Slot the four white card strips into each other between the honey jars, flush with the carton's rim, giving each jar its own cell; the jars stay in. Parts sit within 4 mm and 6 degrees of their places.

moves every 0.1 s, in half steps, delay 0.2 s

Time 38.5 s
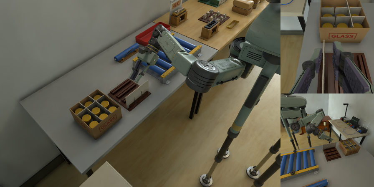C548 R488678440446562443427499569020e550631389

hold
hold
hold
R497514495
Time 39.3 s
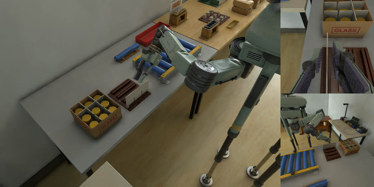C548 R491681440447563443427500568020e549633389

R488538486
R491530491
R495520493
R496512497
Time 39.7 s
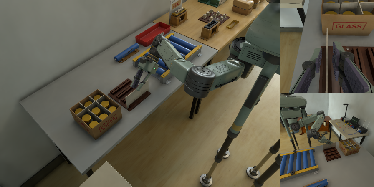C548 R488692437447563443427500568020e548638387

hold
R500500500
R500498500500500500480
hold
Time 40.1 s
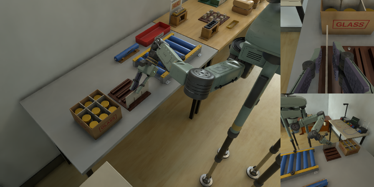C548 R487695436447563443427500568020e548639387

R500500500
hold
hold
hold
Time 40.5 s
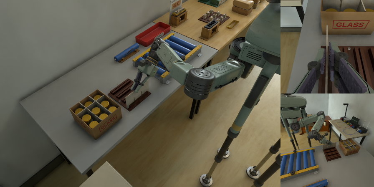C548 R487695436447563443427500568003e548639387

hold
hold
hold
hold
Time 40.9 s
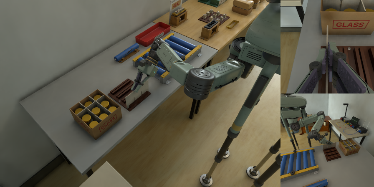C548 R487695436447563443427500568002e548639387

R500480500
R500456500
R500430500
R500408498
R493396495500500500500e521466497
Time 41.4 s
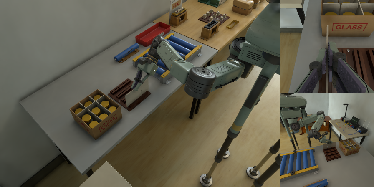C548 R487690436447563443427500568002e549637387

R482400485e511490496
R455430467502500500500e508504489
R429466447502500500500e508508487
R415488436500500498500
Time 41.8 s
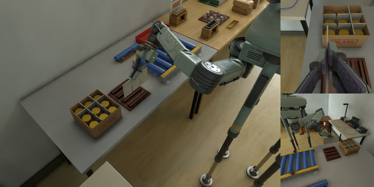C548 R485669434447563443427500568002e553631386

R413500434
R411504434502502500500
R409504433
R409504433502500500500
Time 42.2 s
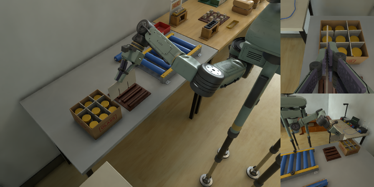C548 R468664422449565444426501568002e554633384

R413508436
R425518446
R446526459500502500500
R465526474
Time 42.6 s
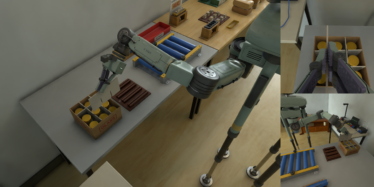C548 R449665408450567445426500567002e550636386

R484520487
hold
R498504500
hold
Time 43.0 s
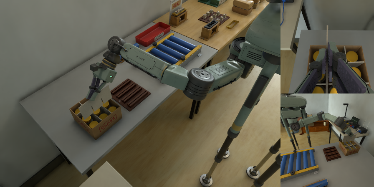C548 R441670401450567446427500568002e548640387

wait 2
R500506500
R500510500
R500512500
R500512500
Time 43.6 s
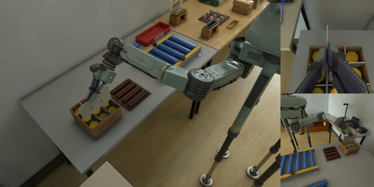C548 R440670401449567446427500568002e547640387

R500510498500500502500
R499508496
R498508498498500502500
R500508502498500502500
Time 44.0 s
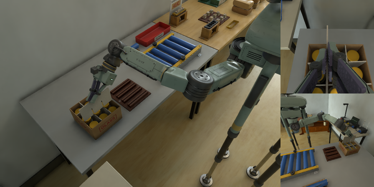C548 R440673401449567446427500568002e548642387

R501508504495500503500
R503508505495500503500
R505508505497500504500
hold
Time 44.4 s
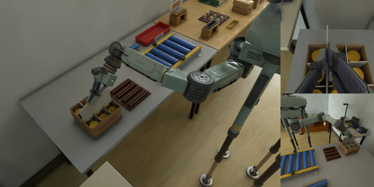C548 R440675401448565444427500568002e548642386

hold
hold
R500512500
R500526500
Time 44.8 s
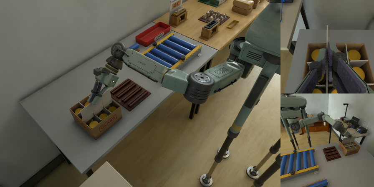C548 R441676402447563443427499568002e548643386

R500542500
R500548500
R500552500
R500550500498500500500
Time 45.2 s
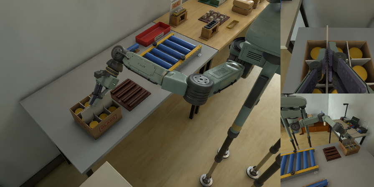C548 R441681402447563443427499568002e548645385

R500544500
R498532500
R500524500
R500516500
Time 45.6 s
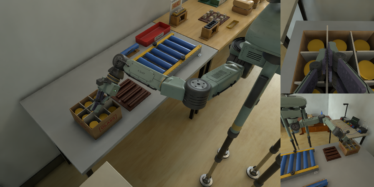C548 R441691402447562443427500568002e547650384

hold
hold
R500500500
hold
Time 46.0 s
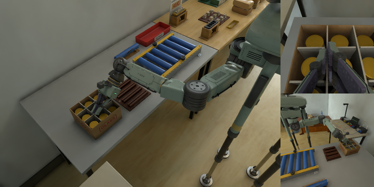C548 R441695402447562443427500568002e547652384

R500500500500500500510
hold
R500498500500500500505
R500486500
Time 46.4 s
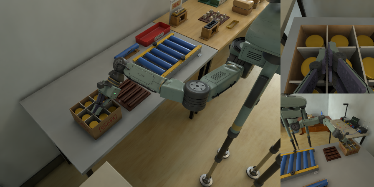C548 R441695402447563443427500568003e547652384

R500468500
R500452500
R502444502500500500540
R501442508500500500540
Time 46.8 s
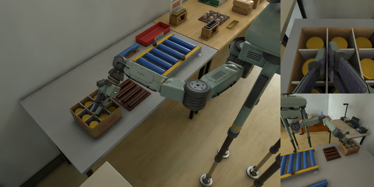C548 R441692402447563443427500568006e547650384

R502440514500498500540
R503444523500500500540
R502446529500500500540
R503450535500500500540
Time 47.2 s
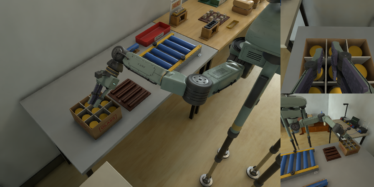C548 R441679404447563443426500568019e547644386

R504452539500500500540
R505464531500500500540
R502474525500500500540
R500488512500500500540
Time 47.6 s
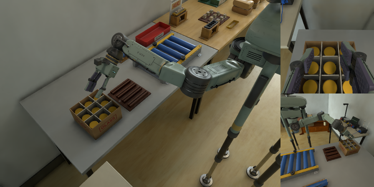C548 R442668411447563443427500568054e545639390

R499496504500500500540
R500500500500500500539
hold
hold
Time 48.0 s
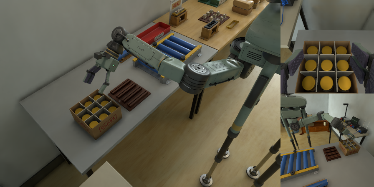C548 R442665414447563443427500568090e544637392

hold
hold
hold
hold
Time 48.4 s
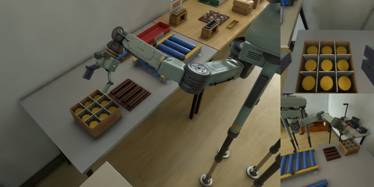C548 R442665414447563443427500568120e544637392

hold
hold
hold
hold
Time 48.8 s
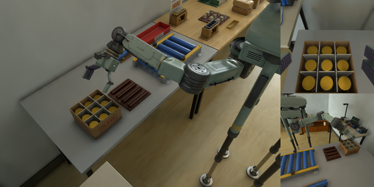C548 R442665414447563443427500568120e544637392

hold
hold
hold
hold
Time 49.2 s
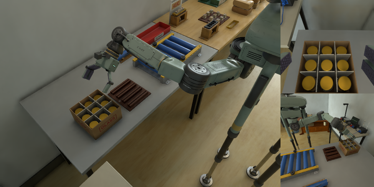C548 R442665414447563443427500568120e544637392

done
